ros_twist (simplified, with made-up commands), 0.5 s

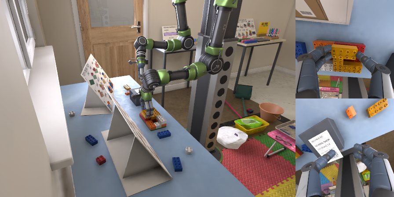R 341 -170 137, 0 0 -100, -35 -94 0, 46, tips 0 -32 145, 12 31 147, -12 30 146. L 447 136 65, 1 2 -100, -1 -100 -2, 57, tips 0 36 145, 12 -39 146, -12 -39 147. Base. Camera 842 1001 660, -38 -80 -47, -91 42 1

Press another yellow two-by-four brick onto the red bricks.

right_twist: {linear: {x: 0.000, y: 0.000, z: 0.000}, angular: {x: 0.00, y: 0.00, z: 0.00}}
right_gripper: {position: 0.045}
right_thumb: {thumb_x: 0.000, thumb_y: 0.000, thumb_z: 0.000}
right_index: {index_x: 0.000, index_y: 0.000, index_z: 0.000}
right_middle: {middle_x: 0.000, middle_y: 0.000, middle_z: 0.000}
left_twist: {linear: {x: -0.002, y: 0.000, z: -0.007}, angular: {x: 0.00, y: 0.01, z: 0.00}}
left_gripper: {position: 0.043}
left_thumb: {thumb_x: 0.000, thumb_y: 0.000, thumb_z: 0.000}
left_index: {index_x: 0.000, index_y: 0.000, index_z: 0.000}
left_middle: {middle_x: 0.000, middle_y: 0.000, middle_z: 0.000}
cmd_vel: {linear: {x: 0.000, y: 0.000}, angular: {z: 0.000}}
